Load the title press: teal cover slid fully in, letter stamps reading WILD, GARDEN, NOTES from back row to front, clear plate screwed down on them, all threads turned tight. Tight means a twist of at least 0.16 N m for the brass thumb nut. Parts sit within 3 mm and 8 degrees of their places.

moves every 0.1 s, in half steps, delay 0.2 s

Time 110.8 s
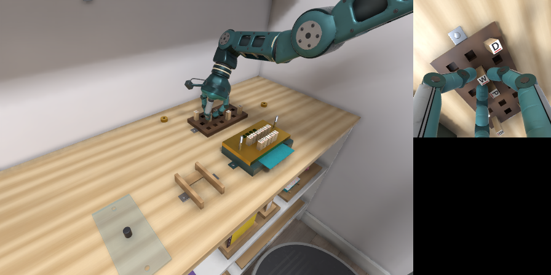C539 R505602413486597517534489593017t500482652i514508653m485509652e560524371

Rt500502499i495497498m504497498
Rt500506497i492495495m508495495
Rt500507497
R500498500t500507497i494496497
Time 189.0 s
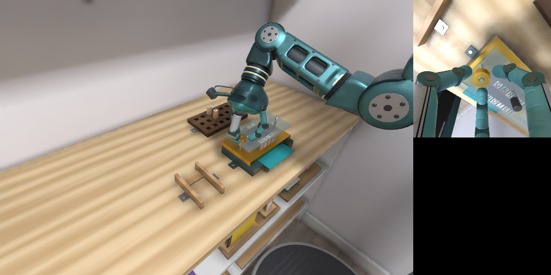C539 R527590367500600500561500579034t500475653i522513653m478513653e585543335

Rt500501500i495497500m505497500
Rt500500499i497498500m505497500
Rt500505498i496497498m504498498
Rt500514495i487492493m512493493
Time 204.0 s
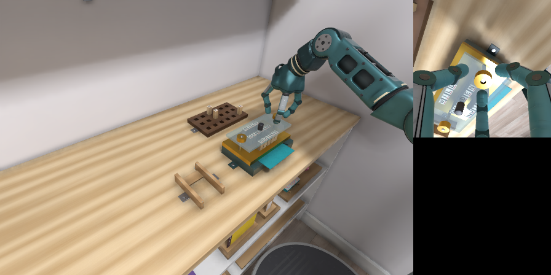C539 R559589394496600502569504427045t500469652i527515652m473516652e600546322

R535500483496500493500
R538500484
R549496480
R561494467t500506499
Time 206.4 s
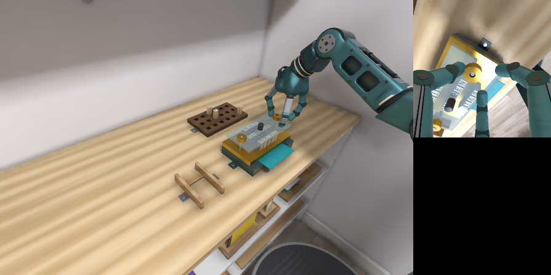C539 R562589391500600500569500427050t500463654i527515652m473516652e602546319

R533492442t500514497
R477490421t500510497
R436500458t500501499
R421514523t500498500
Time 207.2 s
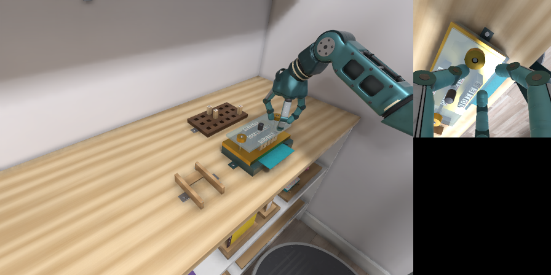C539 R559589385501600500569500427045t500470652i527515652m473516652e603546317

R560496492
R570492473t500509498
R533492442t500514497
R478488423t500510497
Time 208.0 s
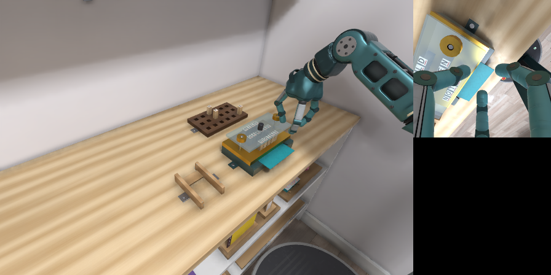C539 R565587379500600500569500427044t500472651i527515652m473516652e606545310

R536500537t500499500
R546496513
R557494490t500505499
R568492474t500509498
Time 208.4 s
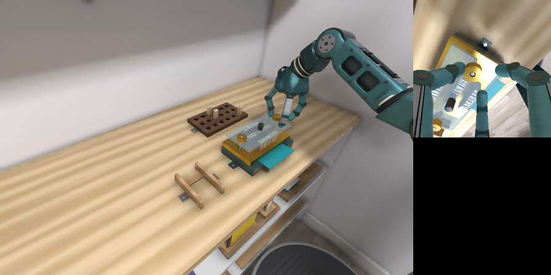C539 R562589391500600500569500427050t500463654i527515652m473516652e602546319

R535492442t500514497
R479488421t500511497
R436500458t500501500
R421514523t500498501
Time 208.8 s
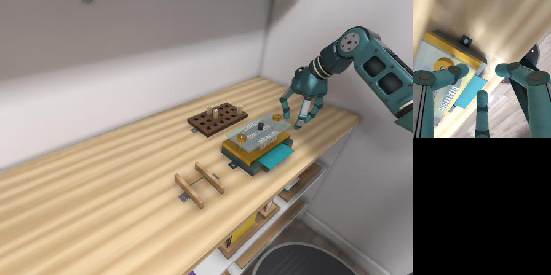C539 R571588383500600500568500427045t500470652i527515652m473516652e604546312

R453516559
R504508558t500498500
R536500535t500499500
R546496513
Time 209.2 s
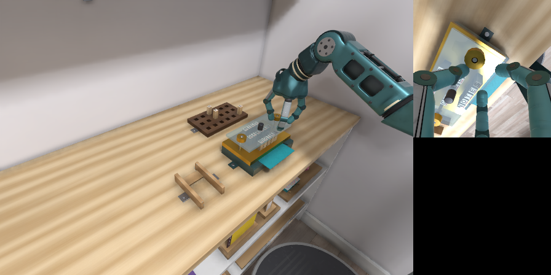C539 R559590387500600500569499427045t500469653i527515652m473516652e603546317

R558494492t500505499
R568492474t500510498
R535492444t500515497
R479488421t500511497
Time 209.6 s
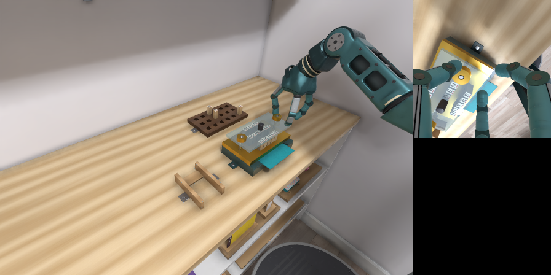C539 R568589390500600501568501427052t500459654i527515652m473516652e602546317

R436498458t500501500
R421514521t500497501
R453516559
R504508560
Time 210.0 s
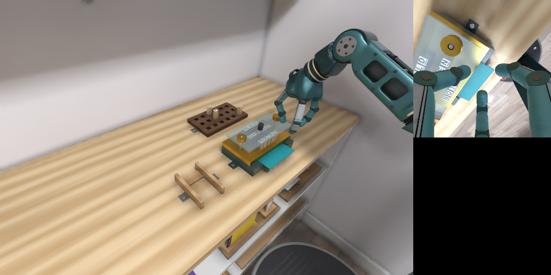C539 R563588380500600500569500427044t500472652i527515652m473516652e607545310

R536500537
R546498513
R557496490
R568492474t500509498
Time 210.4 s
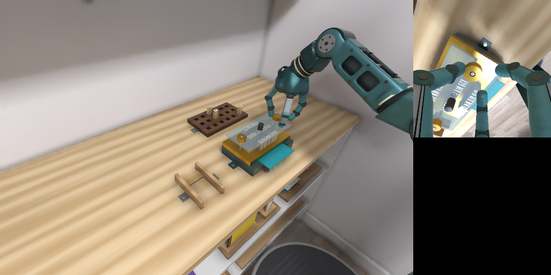C539 R562589391500600500569500427050t500463654i527515652m473516652e602546319

R533490442t500514497
R477488421t500511497
R436500458t500501499
R422514520t500498500
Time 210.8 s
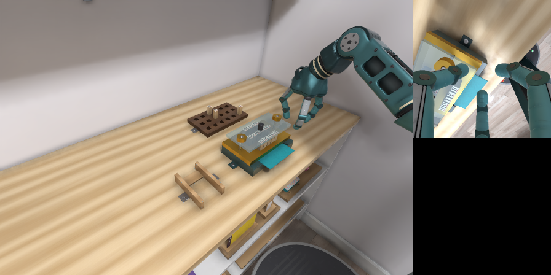C539 R570588383500600500568500427045t500470652i527515652m473516652e604546312

R453516559t500496501
R502508561t500498501
R536500537
R546496513
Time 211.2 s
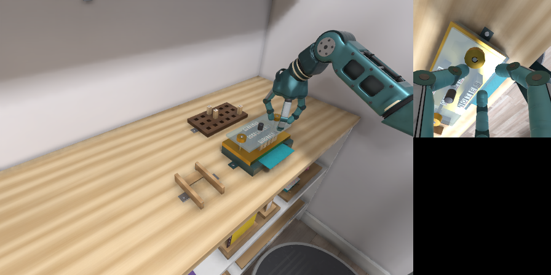C539 R559589385501600500569500427045t500470652i527515652m473516652e603546317

R557496490t500505499
R568492474t500509498
R535490442t500514497
R481488420t500510498
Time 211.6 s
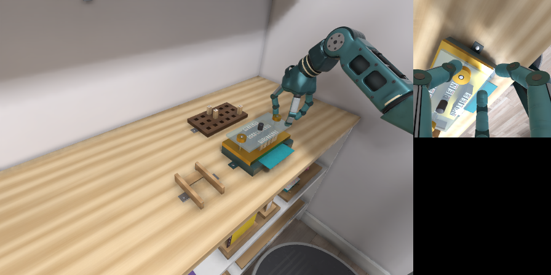C539 R568589390500600501568501427052t500459654i527515652m473516652e602546317

R464492436t500501500
R480496472t500498501
hold
Rt500498500
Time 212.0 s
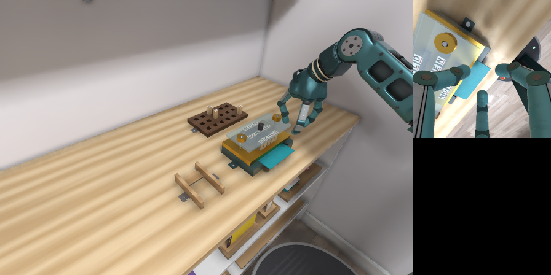C539 R567587377500600500569500427044t500471652i527515652m473516652e607545308

hold
hold
hold
hold
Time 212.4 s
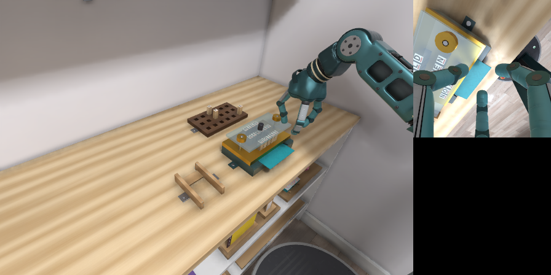C539 R567587378500600500569500427046t500469652i527515652m473516652e608545307

R500500500
hold
hold
hold
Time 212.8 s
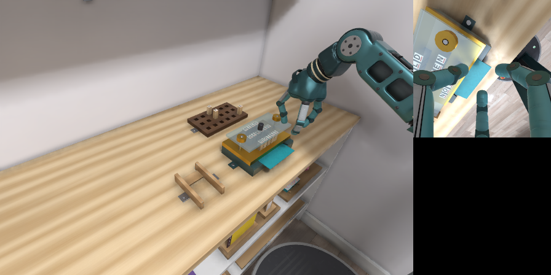C539 R567587377500600500569500427046t500469652i527515652m473516652e607545307

R465510528
R435518552
R444514544
hold
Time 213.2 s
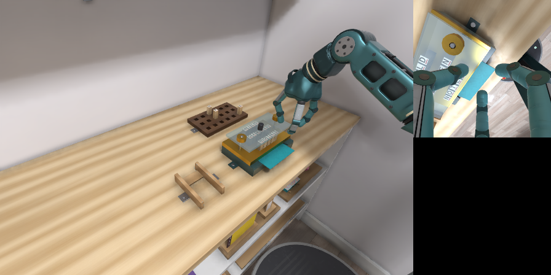C539 R565587379500600500569500427046t500469652i527515652m473516652e607545310

hold
hold
hold
hold
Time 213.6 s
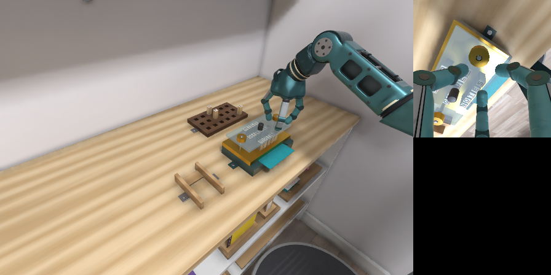C539 R558589385500600500569500427046t500469652i527515652m473516652e603546317

R499502504
hold
R500500502
hold
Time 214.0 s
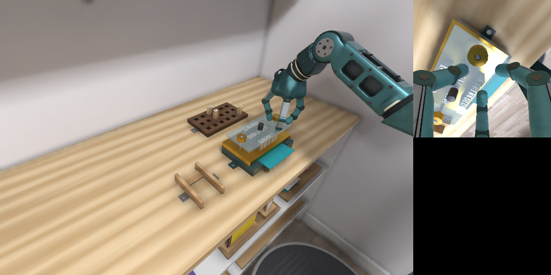C539 R558589385500600500569500427046t500469652i527515652m473516652e603546317

hold
hold
R517500521
R534500536
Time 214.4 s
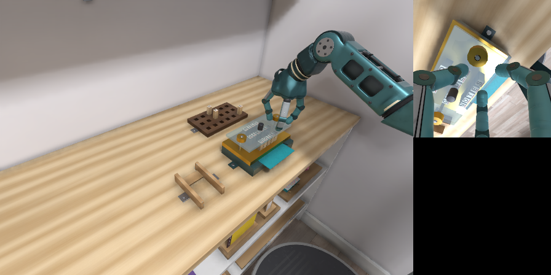C539 R558589385500600500569500427046t500469652i527515652m473516652e603546317

R539500531
R546500513
R560496492t500508499
R565492468t500511498
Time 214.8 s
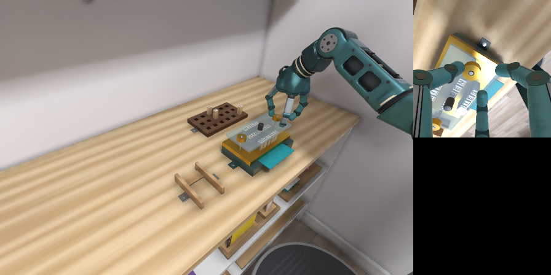C539 R563589391499600500569500428050t500461654i527515652m473516652e602546319

R523490436t500513497
R466490425t500505499
R429502472t500499500
R423516532t500497501
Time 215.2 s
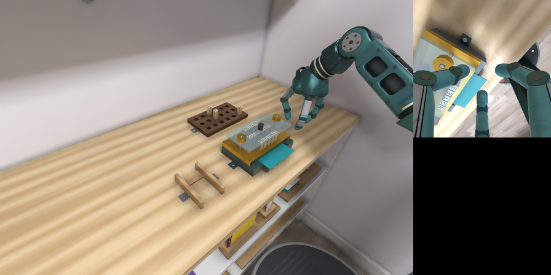C539 R572588385499600500568500427045t500470652i527515652m473516652e604546311

R462514563
R512506557
R539498531
R549498508
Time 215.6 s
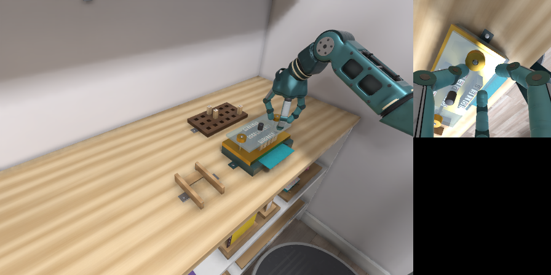C539 R559589388500600499569499427046t500469653i527515652m473516652e603546317

R560494485t500506498
R565492468t500511498
R522490436t500513497
R467490427t500505499
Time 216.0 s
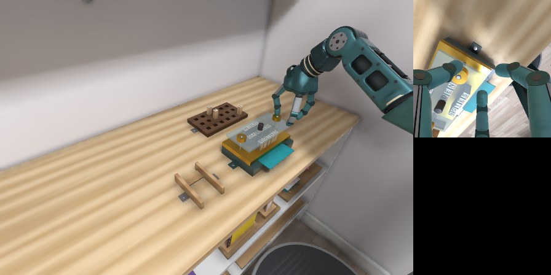C539 R569588390500600500568500427050t500462654i527515652m473516652e602546317

R429502472t500499500
R425516532
R464514561
R511506555
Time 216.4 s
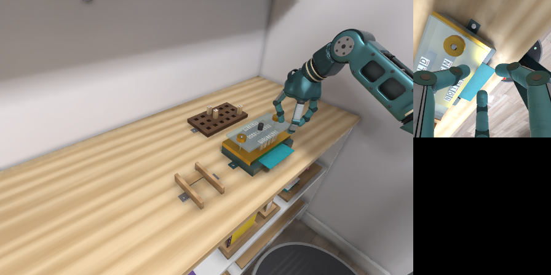C539 R562588381500600500569500427044t500470652i527515652m473516652e606546310

R539500531
R547498511
R558498496t500506499
R562500493500496498500t500510498
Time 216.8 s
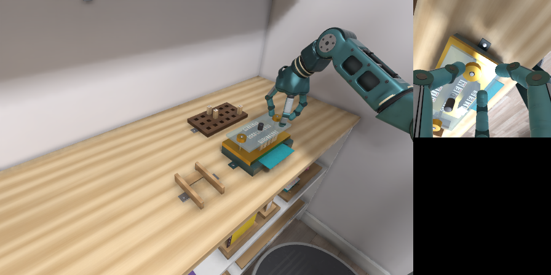C539 R563589391500600500569500427050t500462654i527515652m473516652e602546319

R535504513498466498500t500513497
R495502544500434500500t500504499
R464502554500418500500t500499500
R451502541500416500500
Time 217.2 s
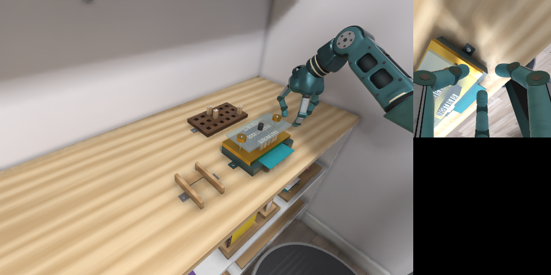C539 R571589393500600500579500439044t500471652i527515652m473516652e602546318

R450500514500416500500t500498501
R457500490500416500500
R472500473500416500500
R485500466500422502500
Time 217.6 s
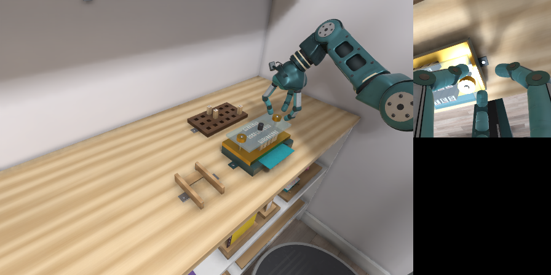C539 R563590399500600500599500487045t500469652i527515652m473516652e597545334

R493500477498450502500
R498500492498480500500
hold
hold
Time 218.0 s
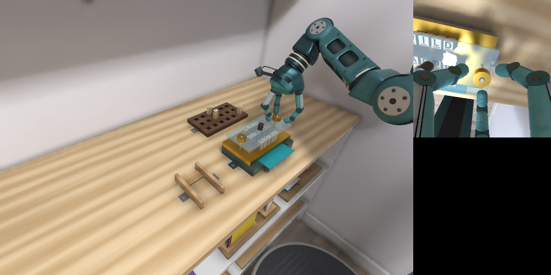C539 R559590394500600500592500539046t500469653i527515652m473516652e595544339

R502500500500502500500t500503500i498499500m502499500
Rt500505500i496498500m504498500
R500500500500502500500t500506500
R500500500500502500500t500505500i496498500m504498500
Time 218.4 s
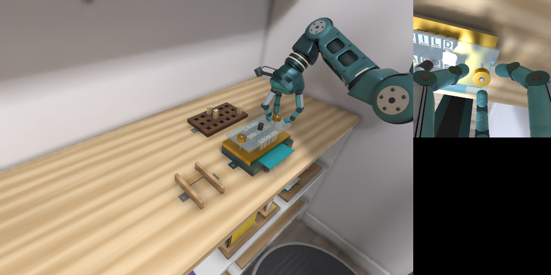C539 R559590394500600500592500539044t500470653i526515652m474515652e595544339

Rt500505500i496498500m504498500
R500502500t500505500i496498500m504498500
Rt500505500i496498500m504498500
Rt500505500i496498500m504497500
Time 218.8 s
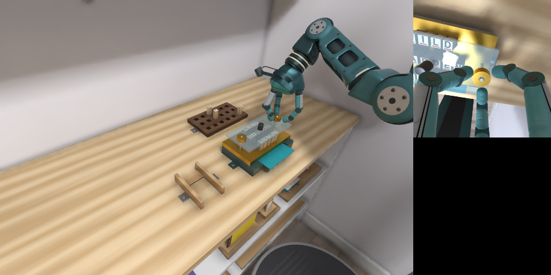C539 R559590394500600500592500539032t500477653i521512652m478513652e595544339

R500500500500502500500t500500499i496498500m504498500
Rt500500499i496498500m504497500
Ri500500499m505497500
Rt500506498i495497497m505497497
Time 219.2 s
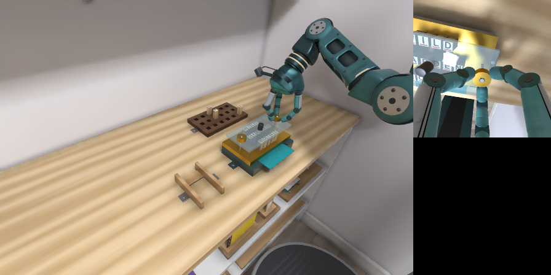C539 R559590394500600500593500538025t500479653i518510653m482510653e595544339

R500500500500508500500t500514495i486492493m513492493
R498500500500518500500t500516493i482490491m516491490
R500500500500536500500
R500498500500554500500
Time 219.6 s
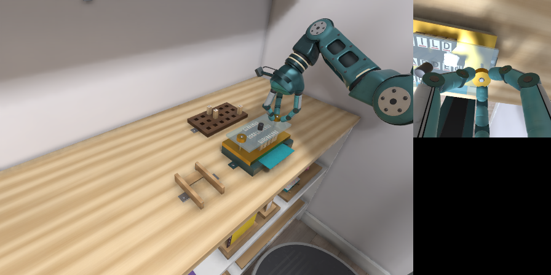C539 R559590394500600500594500534022t500480652i517510652m484509652e595544338

R500498500500564500500t500516492i483489490m518489489
R500500500502566500500t500518491i481488488m520488487
R500500500502568500500t500520490i479487486m522487485
R498498500502564500500i479487487m522487486
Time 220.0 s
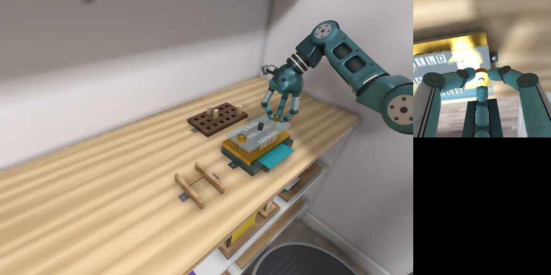C539 R559590394500600499600500497021t500480652i516509652m484509652e597545333

R498498500500540500500i480487487m521487486
R498500502500516500500i479487487m521487486
Ri478486486m521487486
hold
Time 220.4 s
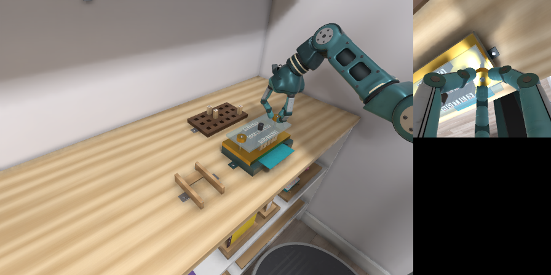C539 R559590393500600499593500463020t500482652i517510652m485509652e599546327

R503500504502504500500
R503500504500518500500
R503500504500534500500
R502500502500542500500i477485486
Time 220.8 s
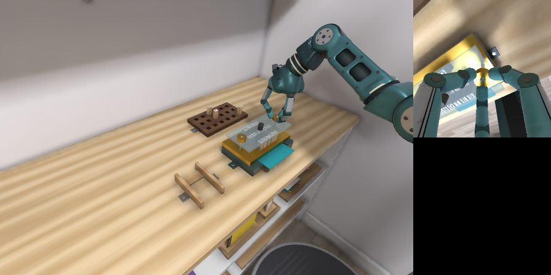C539 R559590393500600500592500460020t500482652i517510652m485509651e599546327

R504500501500542500500t500518491i477485486
R504500499500528500500i477485485m522487486
Rt500517491i479486486m523486485
hold
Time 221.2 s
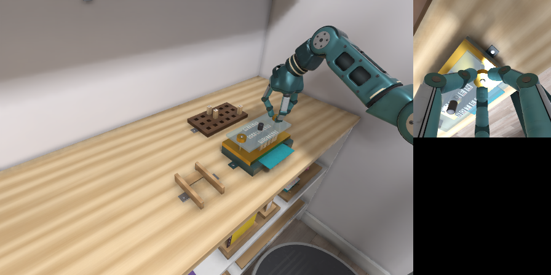C539 R559590394500600500578500437020t500483652i515509652m483510652e599546324

R501500496500502498500
hold
hold
R502500498500498500500t500513494i484490491m519489490
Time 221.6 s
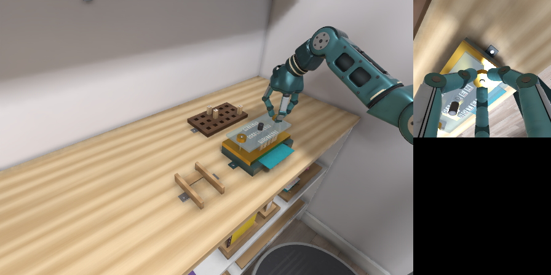C539 R559590394500600500576500435020t500483652i515509651m483510652e600546324

R501500496500494500500t500504498i494497497m507496497
R501500496500494500500t500499500i501500500m499500500
R502500498498494498500t500499500
R502500498498494498500t500499500i501501500m498501500
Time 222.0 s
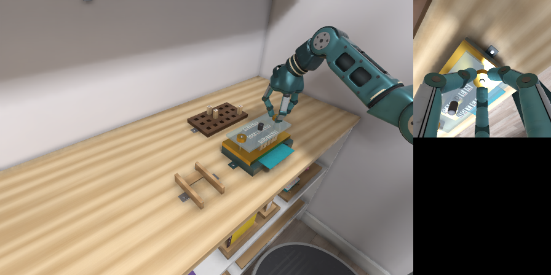C539 R559590394500600501578501437021t500482652i515509652m482510652e600546324

R500498498500494500500t500499500i502501500m498501500
R500494498t500494500i505503500m495503500
R504486499t500487500i512507500m491505500
R515460505500504500500t500482499i515508500m487508500
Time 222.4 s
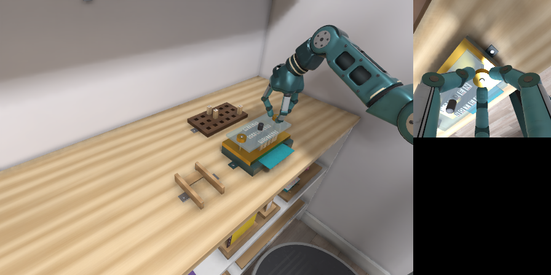C539 R559590394500600500580500440026t500479652i518510652m480511652e599546324

R530436514500510500500t500487500m490506500
R552422526500520500500
R572424532498526500500
R565440529500524498500
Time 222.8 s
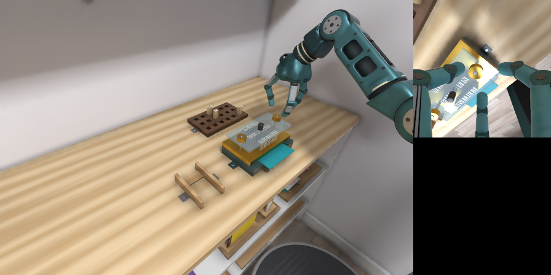C539 R563580395500600500578500437058t500462652i532518652m468518652e599546326

R547460521500518498500
R522480510
hold
hold
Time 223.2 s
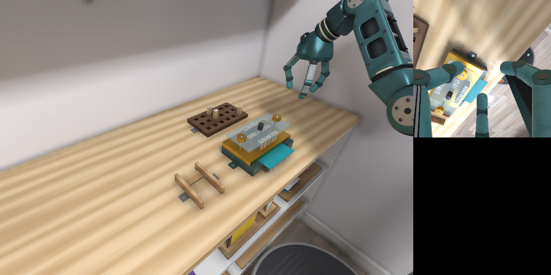C539 R575569401500600500567500426060t500461652i533519652m467519652e599545332

R500500500
hold
hold
hold
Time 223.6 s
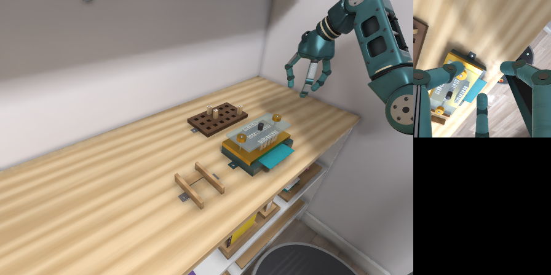C539 R575569401500600500567500426060t500461652i533519652m467519652e599545332

hold
hold
hold
hold
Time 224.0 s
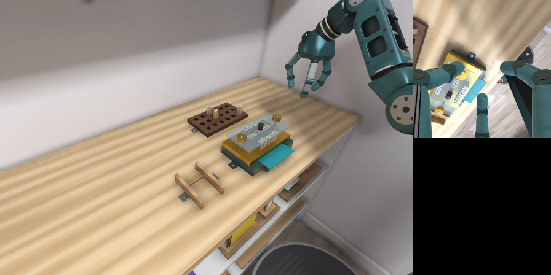C539 R576569401500600500567500426060t500461652i533519652m467519652e599545332

hold
hold
hold
hold
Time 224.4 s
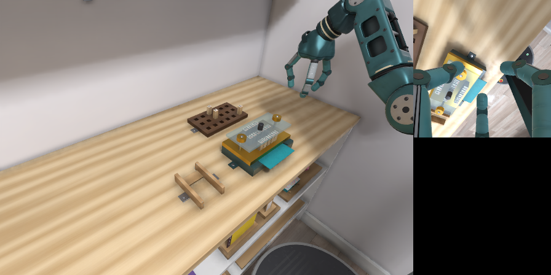C539 R575569401500600500567500426060t500461652i533519652m467519652e599545332

done
